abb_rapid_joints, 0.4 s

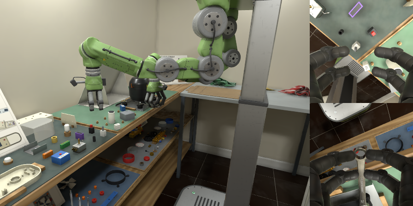R joints -38 -19 62 68 120 151 88, 368 37 875, -7 0 -100, 37 93 -3, 13, tips 17 -15 130, 18 14 130, -18 11 130, -18 -12 130. L joints 26 -5 79 36 126 142 -126, 496 390 948, 1 -2 -100, 71 -71 3, 35, tips 18 26 131, 18 -25 131, -18 -26 131, -18 25 130. Torso joints 722. Base. Camera -92 1079 1248, 39 -87 -29, -91 -41 2
T_ROB_R: MoveAbsJ [-37.7,-19.4,62.3,68.0,119.6,151.3,87.7], vmax, fine, tool0;
T_ROB_R: g_MoveTo 13.4;
T_ROB_R: Set_thumb [17.4,-15.5,129.9];
T_ROB_R: Set_index [18.4,13.9,130.0];
T_ROB_R: Set_middle [-18.4,10.9,130.2];
T_ROB_R: Set_ring [-18.4,-12.0,130.1];
T_ROB_L: MoveAbsJ [25.7,-5.0,79.0,36.1,126.0,142.2,-125.9], vmax, fine, tool0;
T_ROB_L: g_MoveTo 34.9;
T_ROB_L: Set_thumb [18.4,25.9,130.9];
T_ROB_L: Set_index [18.4,-25.1,130.6];
T_ROB_L: Set_middle [-18.4,-25.7,130.6];
T_ROB_L: Set_ring [-18.4,25.4,130.4];
Set_torso [722.0];
Set_base [0.0,0.0,0.0];

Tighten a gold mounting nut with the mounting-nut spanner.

T_ROB_R: MoveAbsJ [-38.3,-16.8,61.1,66.5,120.4,150.7,93.3], vmax, fine, tool0;
T_ROB_R: g_MoveTo 0.0;
T_ROB_R: Set_thumb [18.6,-6.4,124.3];
T_ROB_R: Set_index [20.4,-1.1,121.0];
T_ROB_R: Set_middle [-16.4,-3.2,121.2];
T_ROB_R: Set_ring [-16.4,4.0,121.1];
T_ROB_L: MoveAbsJ [25.7,-4.9,79.0,36.1,126.0,142.2,-125.9], vmax, fine, tool0;
T_ROB_L: g_MoveTo 35.6;
T_ROB_L: Set_thumb [18.4,25.8,130.9];
T_ROB_L: Set_index [18.4,-25.3,130.7];
T_ROB_L: Set_middle [-18.4,-25.8,130.5];
T_ROB_L: Set_ring [-18.4,25.0,130.9];
Set_base [0.1,-0.1,0.0];
